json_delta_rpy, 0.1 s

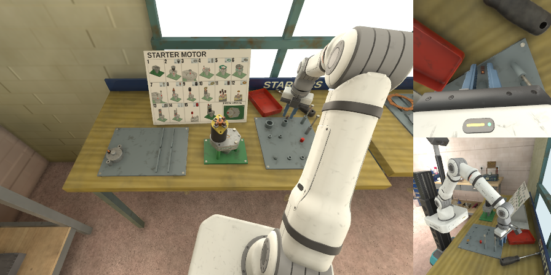R 652 -55 21, 0 0 -100, -25 -97 0, 20. Camera -3 167 605, 60 14 -79, 23 -97 0

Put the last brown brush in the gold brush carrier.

{"arm": {"grip": 0.01}}
